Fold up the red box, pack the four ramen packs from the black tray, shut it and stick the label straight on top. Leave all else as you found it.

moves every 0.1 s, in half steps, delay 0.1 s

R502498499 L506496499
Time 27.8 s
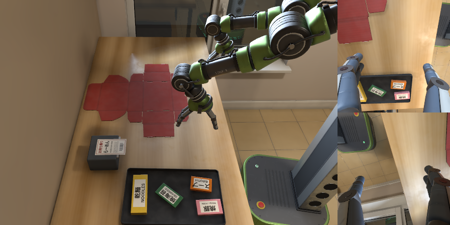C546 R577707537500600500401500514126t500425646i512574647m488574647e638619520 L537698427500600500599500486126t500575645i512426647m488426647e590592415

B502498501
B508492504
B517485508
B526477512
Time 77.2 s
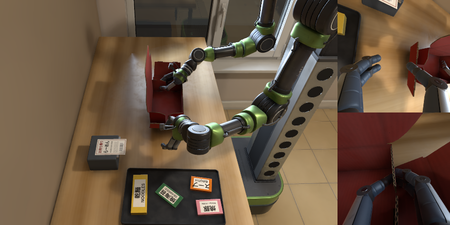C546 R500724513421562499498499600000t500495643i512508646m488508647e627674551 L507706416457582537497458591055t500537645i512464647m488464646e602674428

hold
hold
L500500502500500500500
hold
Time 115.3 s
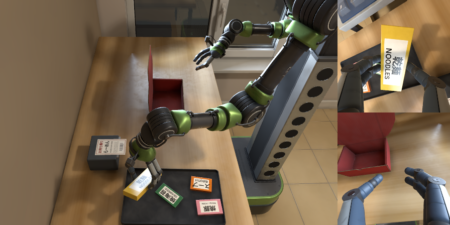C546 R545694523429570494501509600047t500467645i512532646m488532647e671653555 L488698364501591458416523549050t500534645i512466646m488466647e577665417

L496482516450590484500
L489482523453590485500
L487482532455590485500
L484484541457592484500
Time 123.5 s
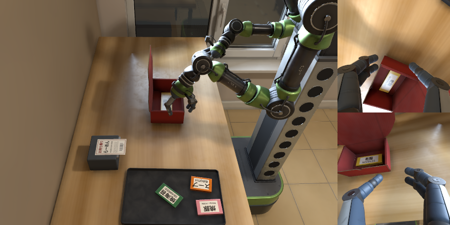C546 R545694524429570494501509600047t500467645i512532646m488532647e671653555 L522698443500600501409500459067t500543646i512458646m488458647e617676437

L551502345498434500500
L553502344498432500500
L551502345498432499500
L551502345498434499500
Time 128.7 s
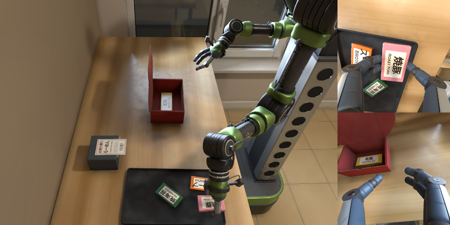C546 R545694523429570494501509600047t500467645i512532646m488532647e671653555 L547713355499600501506501400050t500535645i512468646m488467646e608675430

L475414603500550498500
L466452633500556498500
L463480646500560500500
L460498651500560500500
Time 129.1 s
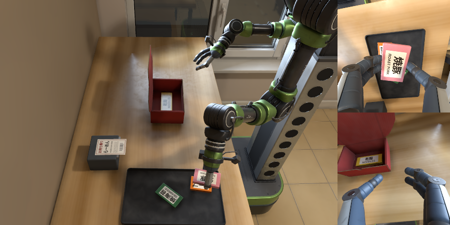C546 R545694524429570494501509600047t500467645i512532646m488532647e671653555 L542699372500600500477500403050t500535645i512468646m488467646e611675433

L460504652500560500500
L460506652500560500500
L460506652502560500500
L460506652502560500500
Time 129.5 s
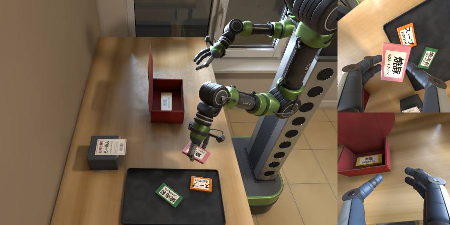C546 R545694524429570494501509600047t500467645i512532646m488532647e671653555 L534699398501600499444500417050t500535645i512468646m488467646e619675438

L458506653502560501500
L458506653502560501500
L458508653502558501500
L458506653502558500500
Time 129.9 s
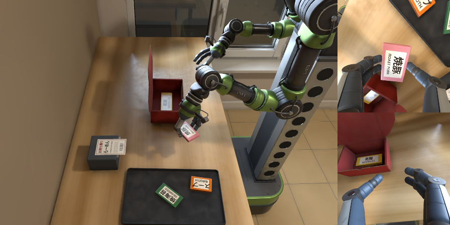C546 R545694524429570494501509600047t500467645i512532646m488532647e671653555 L527700424501600499418500442050t500535645i512468646m488467646e622675438

L458506653502560500500
L458506653502560500500
L458506653502558501500
L458506653502554501500
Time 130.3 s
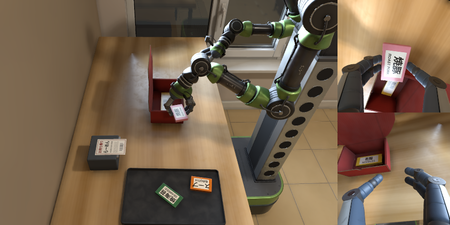C546 R545694524429570494501509600047t500467645i512532646m488532647e671653555 L520701451501600498403500475050t500535645i512468646m488467646e616676437

L458506653502546501500
L458506653502530500500
L460506644
L472504602
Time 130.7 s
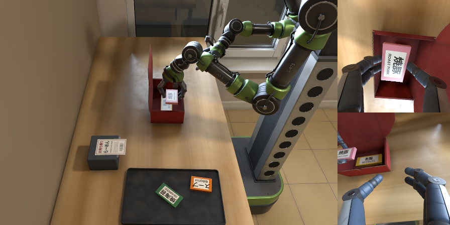C546 R545694524429570494501509600047t500467645i512532646m488532647e671653555 L512702477500600498400500499050t500535645i512468646m488467646e605675442

L487502553502500501500
hold
hold
hold
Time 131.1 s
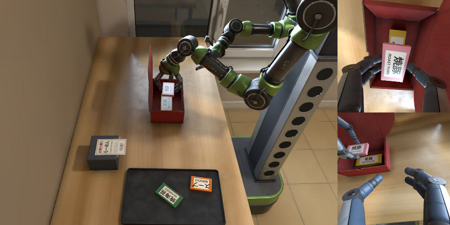C546 R545695524429570494501509600047t500467645i512532646m488532647e671653555 L509703487500600498400500500050t500535645i512468646m488467646e598673447

L498532500
L497566503502500500500
L499592502
L500592500
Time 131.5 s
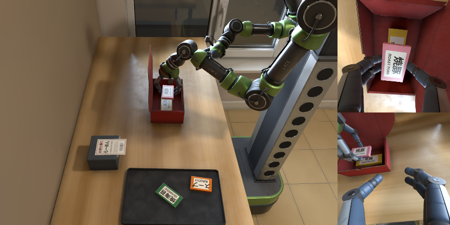C546 R545695524429570494501509600047t500467645i512532646m488532647e671653555 L509709487500600499400500500050t500535645i512468646m488467646e599674447

L501574498502498501500
L501548498
L502522500
hold
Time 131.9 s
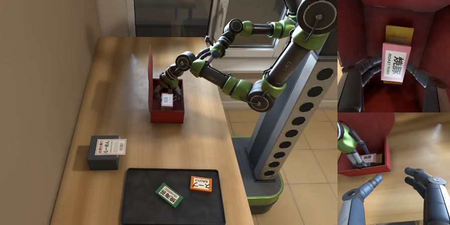C546 R545694524429570494501509600047t500467645i512532646m488532647e671653555 L509722487500600500400500499050t500535645i512468646m488467646e601674445

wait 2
L500498500t500494499i500505499m500505499
Lt500498500i500502500m500502500
Lt500501500i500499500m500499500
L500496498t500502500i500498500m500498500
L500484498t500503500i500496500m500496500
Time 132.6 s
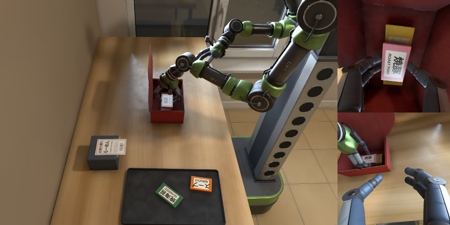C546 R545695524429570494501509600047t500467645i512532646m488532647e671653555 L509722487500600500400500499053t500537646i512467647m488466647e601674445

L500466500t500504500i500496500m500496500
L502430500t500504500i500494500m500494500
L505400495i500495500m500496500
L512388466
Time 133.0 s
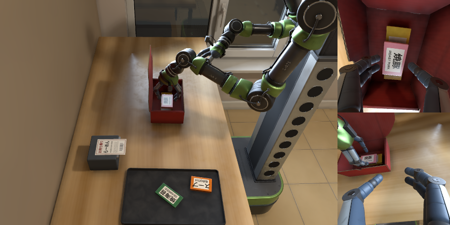C546 R545695524429570494501509600047t500467645i512532646m488532647e671653555 L508715487500600500400500499062t500541646i512462647m488461647e601674445

L522400433500498500500
L535434394500486498500
L544464371500470498500t500503500i500496500m500496500
L550488357500452498500
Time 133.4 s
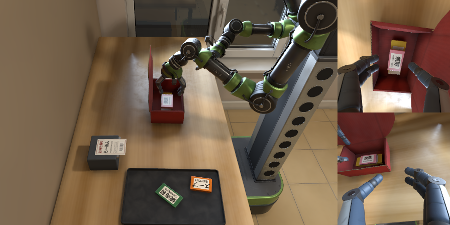C546 R545695524429570494501509600047t500467645i512532646m488532647e671653555 L512699475500600501400500495064t500542645i512460647m488460647e603674443

L549498353498442500500i500497500
L549502353498438500500
L549502353498436499500
L549502353498436499500
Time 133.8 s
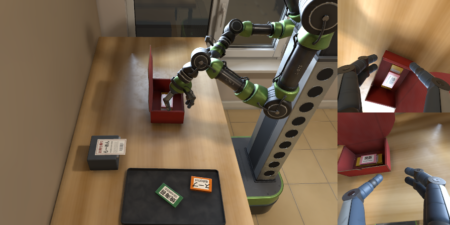C546 R545694524429570494501509600047t500467645i512532646m488532647e671653555 L520698453499600501406500467070t500544645i512457647m488457647e614676438

L549502353498436499500
L549504353498436499500
L547502352498436499500
L549502351498434499500
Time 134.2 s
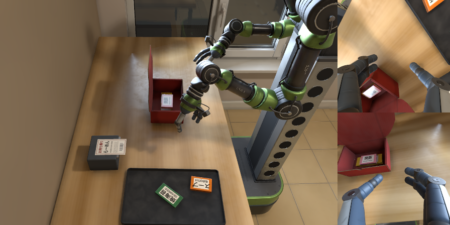C546 R545694524429570494501509600047t500467645i512532646m488532647e671653555 L530699425500600501428501431070t500544645i512457647m488457647e622675437

L547502352498434500500
L548502354498436500500
L548504354498436499500
L549502351498442499500
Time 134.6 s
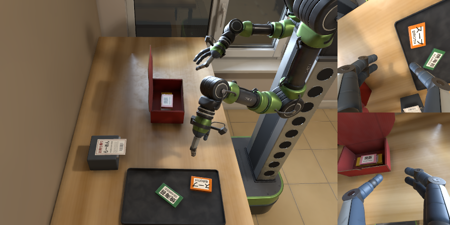C546 R545694524429570494501509600047t500467645i512532646m488532647e671653555 L538699400499600501459501409070t500544645i512457647m488457647e622675439

L547502358498450499500
L533502401498466499500
L516500449
L504500484
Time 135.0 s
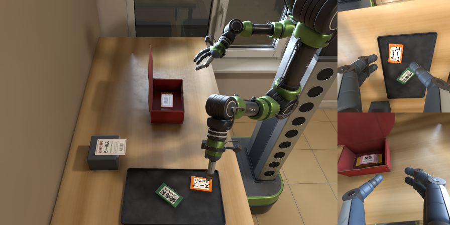C546 R545694523429570494501509600047t500467645i512532646m488532647e671653555 L545699378500600501486501401070t500544645i512457647m488457647e616676438

hold
hold
hold
hold
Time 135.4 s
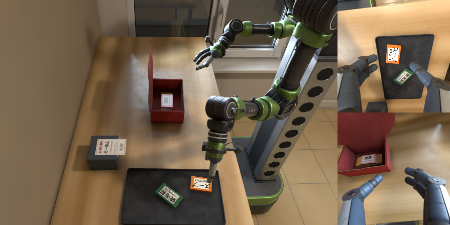C546 R545694524429570494501509600047t500467645i512532646m488532647e671653555 L546699377500600500487500401070t500544645i512457647m488457647e616676437

hold
L500502502
hold
L500500502
hold
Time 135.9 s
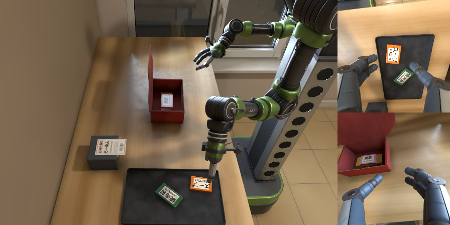C546 R545694524429570494501509600047t500467645i512532646m488532647e671653555 L546699378500600500487500401070t500544645i512457647m488457647e616676437

hold
L486540503
L475582506502500501500
L473616507
L481620505504498501500
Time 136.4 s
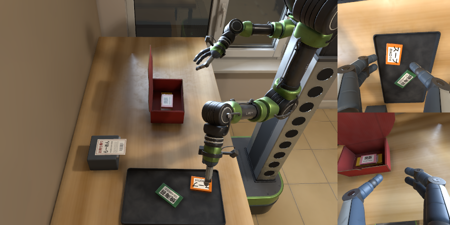C546 R545694524429570494501509600047t500467645i512532646m488532647e671653555 L544705378500600500487500401070t500544645i512457647m488457647e616676437

L490600502
L498574500
L500546502
L502528501
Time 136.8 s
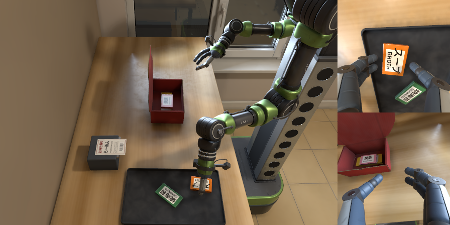C546 R545694524429570494501509600047t500467645i512532646m488532647e671653555 L541724378500600503488503401070t500544645i512457647m488457647e617676438

hold
hold
Lt500501500
Lt500496500i500504500m500504500
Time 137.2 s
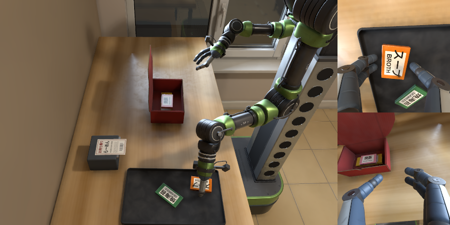C546 R545694524429570494501509600047t500467645i512532646m488532647e671653555 L541726378500600502487502401070t500544645i512457647m488457647e618675438

Lt500495500i500505500m500505500
Lt500495500i500505500m500505500
Lt500495500i500505500m500505500
Lt500495500i500505500m500505500
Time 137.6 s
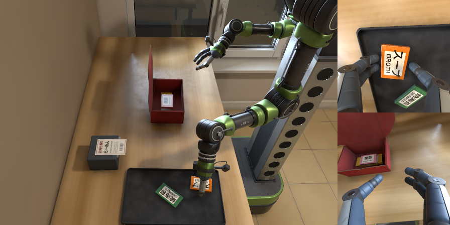C546 R545694524429570494501509600047t500467645i512532646m488532647e671653555 L541726378500600502488502401064t500542645i512461647m488461647e618676438

Lt500495500i500505500m500505500
Lt500495500i500505500m500505500
Lt500495500i500505500m500505500
Lt500495500i500505500m500505500
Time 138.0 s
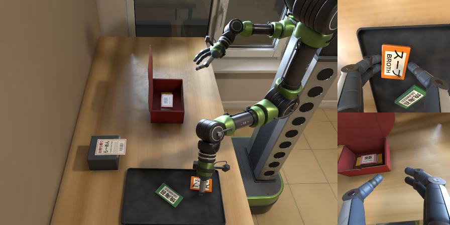C546 R545694524429570494501509600047t500467645i512532646m488532647e671653555 L541726378500600502487502401055t500539645i512467647m488467647e618676438

Li500505500m500505500
Lt500498500i500501500m500501500
Lt500495499i500503499m500503499
Lt500491499i500505499m500505499
hold
Li500506499m500505499
L500494502m500506499
L500482502t500492499
L500456502t500492499
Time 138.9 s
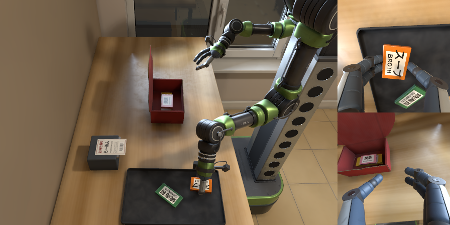C546 R545694524429570494501509600047t500467645i512532646m488532647e671653555 L541726378500600502488502401050t500537645i512470647m488469647e618676438

L502436500
L502444500
hold
hold
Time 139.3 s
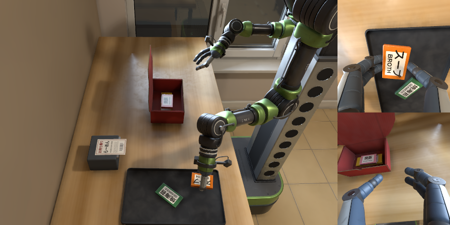C546 R545694524429570494501509600047t500467645i512532646m488532647e671653555 L541718378500600502488502401050t500537645i512470647m488469647e617676438

hold
L500498500
hold
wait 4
L497446513500514500500
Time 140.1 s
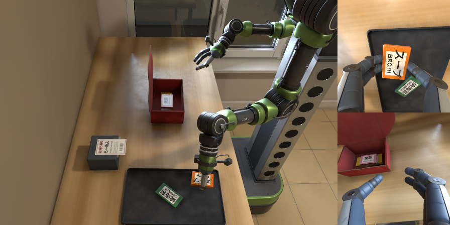C546 R545694524429570494501509600047t500467645i512532646m488532647e671653555 L541717378500600502488502401050t500537645i512470647m488469647e617676438

L491400531500530500500
L483386570498546500500
L473414606498556500500
L466454636500560500500
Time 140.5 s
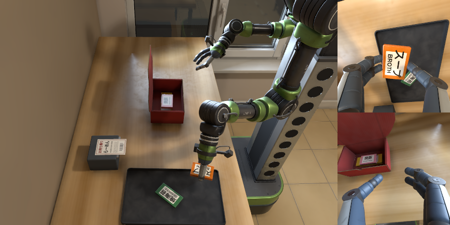C546 R545694523429570494501509600047t500467645i512532646m488532647e671653555 L540704383500600502474502404050t500537645i512470647m488469647e616676437

L461480648500562500500
L459498655500562500500
L457504655500564500500
L457506655502564500500
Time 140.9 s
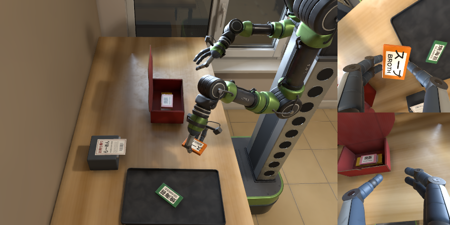C546 R545694524429570494501509600047t500467645i512532646m488532647e671653555 L533698407501600500441500419050t500537645i512470647m488469647e621675438

L459506655502564501500
L457506655502564501500
L457506657502564501500
L457506657502564501500
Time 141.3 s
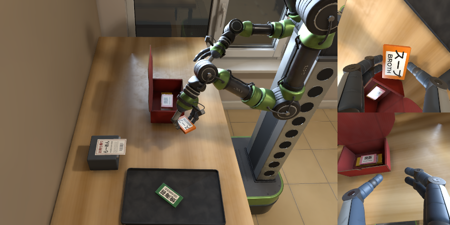C546 R545694524429570494501509600047t500467645i512532646m488532647e671653555 L525699434501600499415500447050t500537645i512470647m488469647e620675437

L457506657502562501500
L457506657502560501500
L457506657502556501500
L457506655502540501500
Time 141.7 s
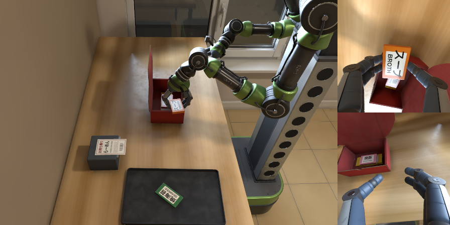C546 R545694524429570494501509600047t500467645i512532646m488532647e671653555 L518700457500600499403500478050t500537645i512470647m488469647e611675439

L461504646
L473502604
L487502555
L498500515500500500500
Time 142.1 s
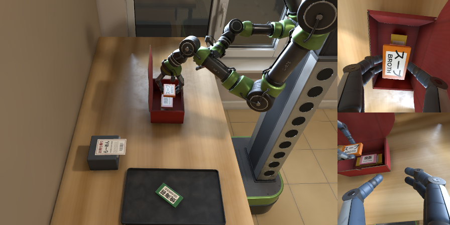C546 R545695524429570494501509600047t500467645i512532646m488532647e671653555 L510701485500600500400500500050t500537645i512470647m488469647e599674446

hold
L501498498
L500504498
L498530499
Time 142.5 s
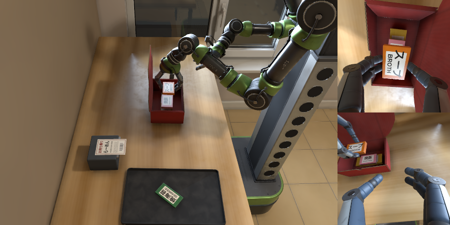C546 R545694524429570494501509600047t500467645i512532646m488532647e671653555 L510701487500600499400500500050t500537645i512470647m488469647e598673447

L496558499
L498580499
L500582498
L502566500
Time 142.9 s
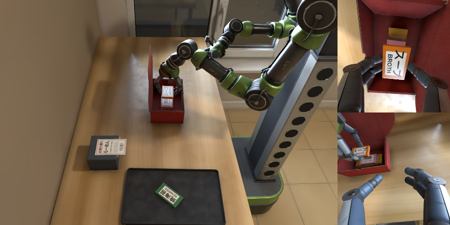C546 R545695524429570494501509600047t500467645i512532646m488532647e671653555 L509709487500600499400500500050t500537645i512470647m488469647e600674446

L502544500
L502520500
L502508500
hold
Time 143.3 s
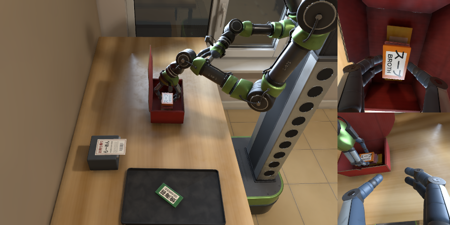C546 R545694524429570494501509600047t500467645i512532646m488532647e671653555 L509719487500600500400500500050t500537645i512470647m488469647e601674445

hold
hold
L498498499t500496500i500503500m500503500
L496496499t500500501i500501500m500501500
Lt500502500i500499500m500499500
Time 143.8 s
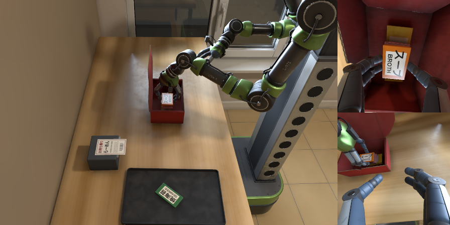C546 R545695524429570494501509600047t500467645i512532646m488532647e671653555 L509719487500600500400500500050t500537645i512469647m488469647e601674445

L500494500t500503500i500497500m500497500
L502486500t500503500i500496500m500496500
L502468500t500505500i500492500m500492500
L502444500t500503500
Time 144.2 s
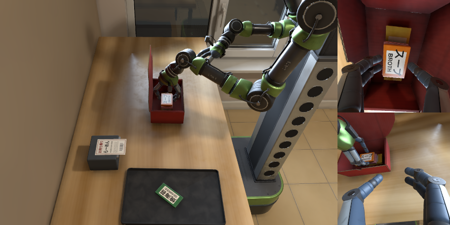C546 R545695524429570494501509600047t500467645i512532646m488532647e671653555 L508717487500600500400500500057t500540645i512466647m488466647e601674446

L500422494t500501500
L503410462t500499500i500497500
L505410422500498500500
L506436379500490500500m500499500
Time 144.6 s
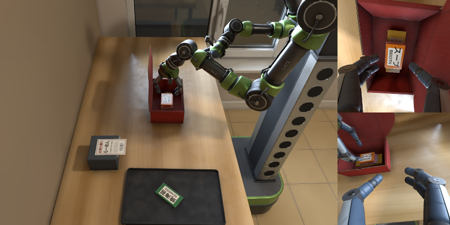C546 R545695524429570494501509600047t500467645i512532646m488532647e671653555 L508704484499600500400499500065t500542645i512460647m488460647e599674446

L508464353500480500500
L509488339500470500500m500499500
L508498337500464498500
L508502337500460498500
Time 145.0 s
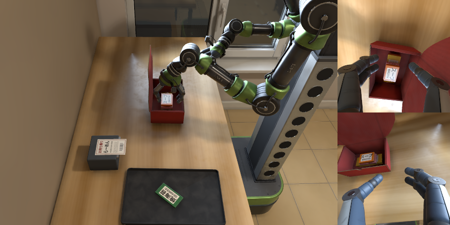C546 R545694524429570494501509600047t500467645i512532646m488532647e671653555 L510698459499600500401499487065t500542645i512460647m488460647e604675441

L506502337498460500500
L508502337498460500500
L508500335498460500500
L508500335498460500500
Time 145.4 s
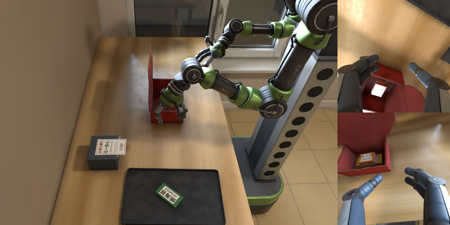C546 R545694524429570494501509600047t500467645i512532646m488532647e671653555 L511698431500600501407500464065t500542645i512460647m488460647e608675437

L508500335498460500500
L506502336498460500500
L506502336498458500500
L506502336498458499500
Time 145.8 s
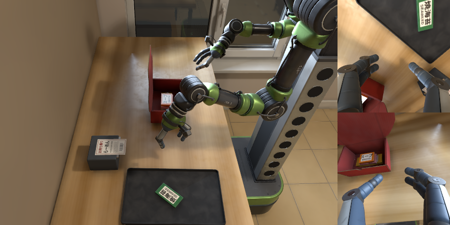C546 R545694524429570494501509600047t500467645i512532646m488532647e671653555 L513699403500600501418500443065t500542645i512460647m488460647e605675435

L508500335498460499500
L506500336498464500500
L506500344498468500500
L505500389
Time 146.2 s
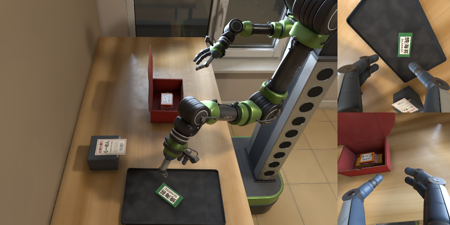C546 R545694524429570494501509600047t500467645i512532646m488532647e671653555 L514699378500600501431501427065t500542645i512460647m488460647e598673428

hold
hold
L500498500498498500500
hold
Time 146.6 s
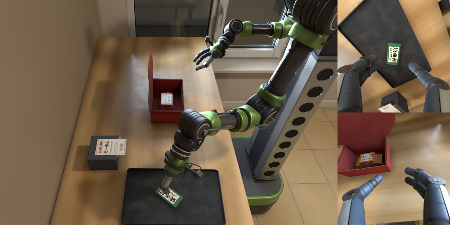C546 R545694523429570494501509600047t500467645i512532646m488532647e671653555 L515699364500600501438501422065t500542645i512460647m488460647e594672422

hold
L488542511
L476584519501500498500
L475622523
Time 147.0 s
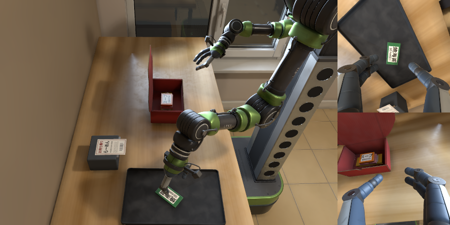C546 R545694523429570494501509600047t500467645i512532646m488532647e671653555 L514702364500600500438500421065t500542645i512460647m488460647e594672423

L481624515501500498500
L492604508
L499576502
L502546501
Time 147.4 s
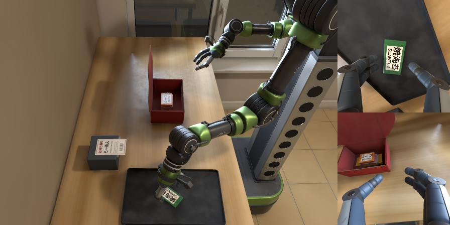C546 R545695524429570494501509600047t500467645i512532646m488532647e671653555 L510722367502600501439502421065t500542645i512460647m488460647e594672424

L502528501
hold
hold
Lt500496501i500504500m500504500
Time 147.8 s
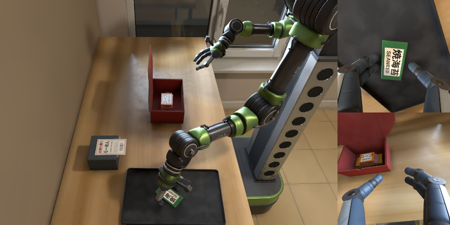C546 R546694524429570494501509600047t500467645i512532646m488532647e671653555 L510727367501600501439501421065t500541645i512460647m488460647e594672424

Lt500495500i500505500m500505500
hold
Lt500495500i500505500m500505500
Lt500495500i500505500m500505500
Li500505500m500505500
